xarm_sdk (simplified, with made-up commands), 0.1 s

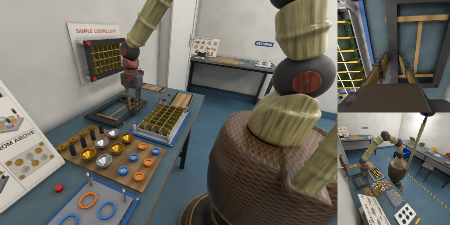R 629 19 30, 0 0 -100, 99 16 0, 34. Base. Camera 149 530 412, 41 -76 -50, -86 -50 7
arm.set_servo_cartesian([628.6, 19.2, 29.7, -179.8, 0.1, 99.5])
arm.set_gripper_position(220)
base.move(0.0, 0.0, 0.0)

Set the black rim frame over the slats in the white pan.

arm.set_servo_cartesian([628.4, 18.5, 28.9, -180.1, -0.2, 99.5])
arm.set_gripper_position(3)
base.move(0.2, 0.0, 0.0)
